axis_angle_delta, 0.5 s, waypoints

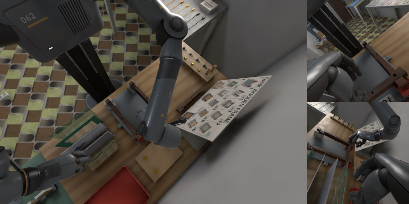R 455 -258 245, 0 1 -100, 34 94 1, 31, tips 17 23 123, 26 70 125, 6 70 124, -13 40 67. L 496 45 141, -3 1 -100, 100 -3 -3, 34, tips 16 -21 124, 26 -72 124, 6 -72 125, -13 -40 67. Base. Camera 604 -61 805, -23 26 -94, 67 74 4

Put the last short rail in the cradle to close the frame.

right position: 0.0 0.0 0.0; gripper: 3.0; thumb: 0.0 0.1 0.0; index: 0.0 0.1 0.0; middle: 0.0 0.0 0.0; ring: 0.0 0.0 0.0
left position: 0.0 0.0 0.0; gripper: 3.4; thumb: 0.0 0.0 0.0; index: 0.0 0.0 0.0; middle: 0.0 0.0 0.0; ring: 0.0 0.0 0.0
base: -4.7 0.0 0.1
